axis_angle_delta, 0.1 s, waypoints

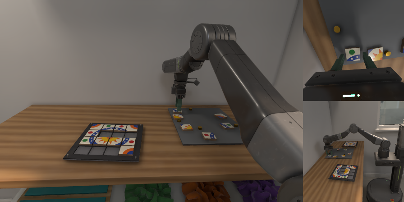R 783 62 40, -1 0 -100, -100 8 1, 57. Base. Camera -71 276 387, 94 -7 -34, -6 -100 3

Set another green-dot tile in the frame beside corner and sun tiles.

position: 0.0 0.0 -0.1; rotation: -0.31 -0.59 0.74 0.7
base: 0.0 0.0 0.0
